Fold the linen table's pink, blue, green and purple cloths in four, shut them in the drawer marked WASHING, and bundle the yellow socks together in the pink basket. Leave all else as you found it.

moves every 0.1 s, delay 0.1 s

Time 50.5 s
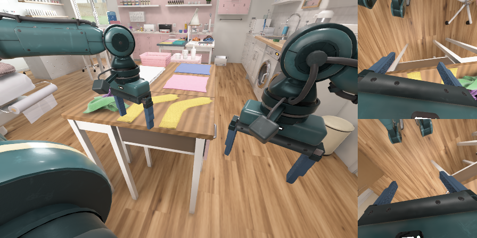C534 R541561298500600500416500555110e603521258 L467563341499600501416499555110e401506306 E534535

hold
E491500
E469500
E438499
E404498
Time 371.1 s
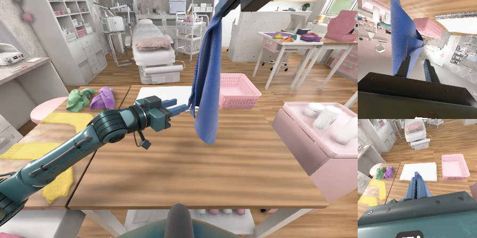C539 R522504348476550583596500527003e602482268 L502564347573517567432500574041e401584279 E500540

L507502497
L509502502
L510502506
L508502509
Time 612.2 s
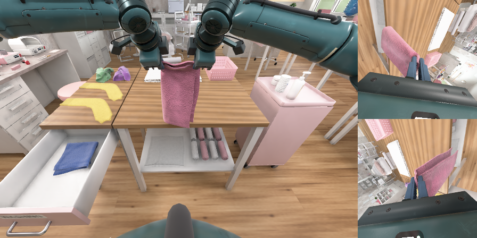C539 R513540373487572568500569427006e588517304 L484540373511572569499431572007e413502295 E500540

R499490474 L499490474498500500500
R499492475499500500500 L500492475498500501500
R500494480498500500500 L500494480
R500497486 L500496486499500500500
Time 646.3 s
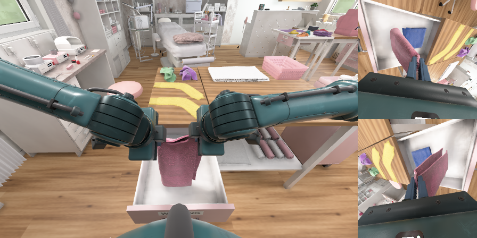C539 R514577323488582556500556417006e596531303 L485577321511582555499444583007e407508296 E500540

hold
hold
hold
hold
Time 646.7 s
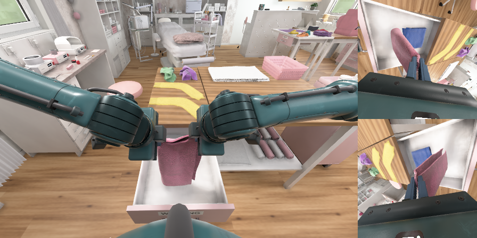C539 R514577323488582556500556417006e596531303 L485577321511582555499444583007e407508296 E500540

hold
hold
hold
hold
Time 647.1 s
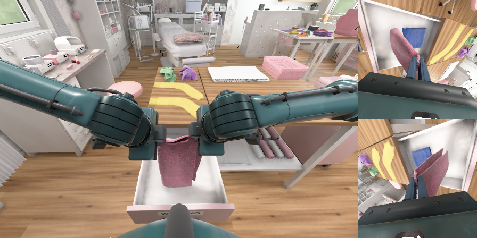C539 R514577323488582556500556417006e596531303 L485577321511582555499444583007e407508296 E500540

hold
hold
hold
hold
hold
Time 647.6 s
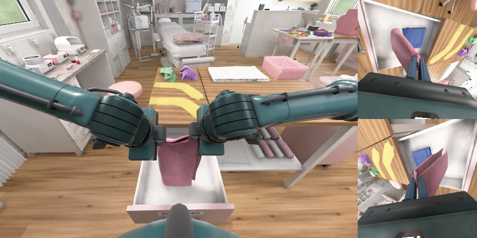C539 R514577323488582556500556417006e596531303 L485577321511582555499444583007e407508296 E500540

hold
hold
hold
hold
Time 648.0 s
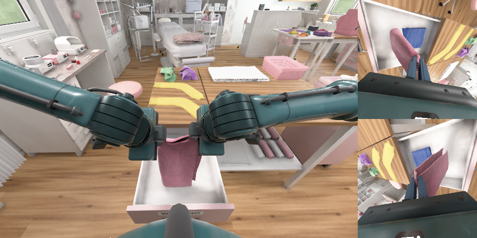C539 R514577323488582556500556417006e596531303 L485577321511582555499444583007e407508296 E500540

hold
hold
hold
hold
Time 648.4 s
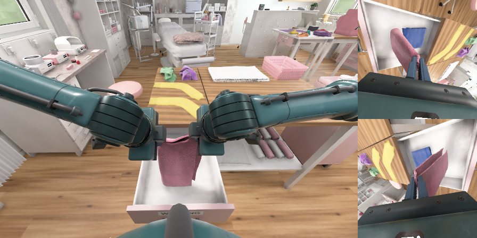C539 R514577323488582556500556417006e596531303 L485577321511582555499444583007e407508296 E500540

hold
hold
hold
hold
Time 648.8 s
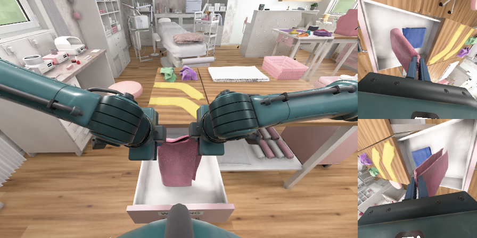C539 R514577323488582556500556417006e596531303 L485577321511582555499444583007e407508296 E500540

hold
R500504502 L500504502
R500508505 L499507506
R500508510 L499508512
R500506514 L499507516501500499500
R501505517501500500500 L500504519
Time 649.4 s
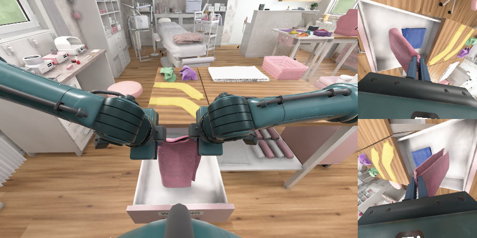C539 R514580326488582556500556417006e596533303 L484580325511582555499444583007e407511297 E500540

R501503519e502499499 L500502520501500500500
R501501519501500500500 L501500521502500500500
R500500519 L501501520
R500501518501500500500 L500501520501500500500
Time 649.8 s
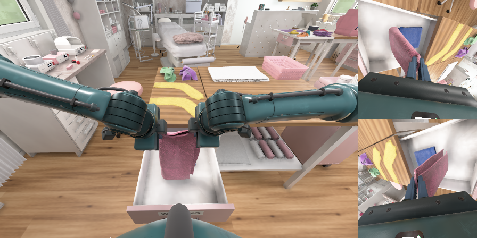C539 R514581334488582557500557418006e596533303 L484581334512581557499442582007e407513298 E500540

R500501518502499500500 L500501520501500500500
R501501519 L500501520e502501501
R501502519501500500500 L500501520501500500500e503499501
R500502519501500500500 L501501520502500500500
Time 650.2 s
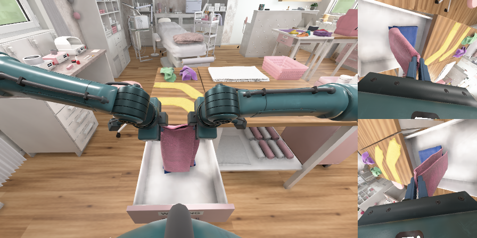C539 R514581343487581558501558419006e596534303 L484582342512581558499442581007e408513298 E500540

R500502519502500500500 L501502520
R501503518 L500504520501500499500
R500504518501500500500 L500504520501500499500
R500504519501500500500 L500504520502500500500
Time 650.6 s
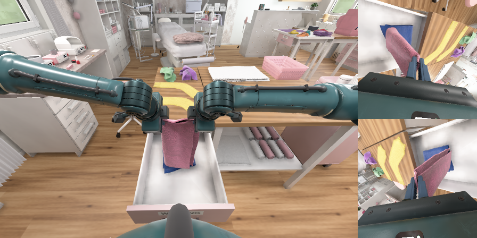C539 R514583351487580559501560420006e595535304 L484583351512579560499440580007e409515300 E500540

R500504518502500500500 L500503519
R501503514 L500503515
R500502510 L500502511
R500501505
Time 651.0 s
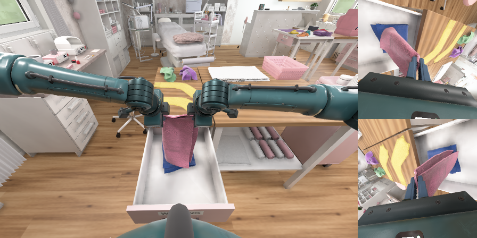C539 R514584357487578561501561421006e594536305 L484584358512579561500439579007e411517301 E500540

hold
L501500500501500500500
L500500500
hold
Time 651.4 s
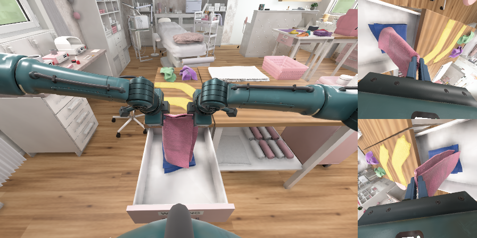C539 R514584358487578561501561421006e594537305 L484584359512578561500438579007e411517301 E500540

hold
hold
hold
hold
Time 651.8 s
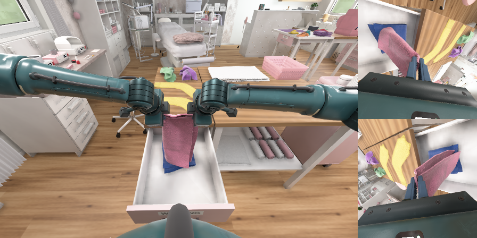C539 R514584358487578561501561421006e594537305 L484584359512578561500438579007e411517301 E500540

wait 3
R500495499 L500496498
R500491497e501490499 L500491496499500500500
R500486494499500500500e501489499 L500486493e499490496
R500483492 L500484491498500500500e497488495
R500483491498500500500 L500483489e497488494
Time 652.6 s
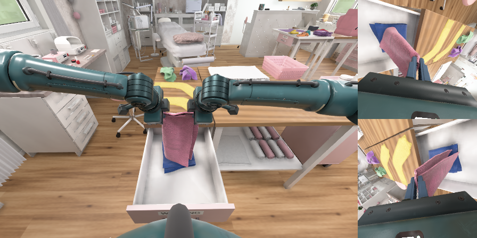C539 R514580356487579560501561420006e594533304 L484580357512579561499439579007e410514300 E500540

R500485489 L500485487498500500500
R500488486499500500500 L500488485498500500500
R500491484499500500500 L500492482
R500495483498500500500 L500496481499500500500
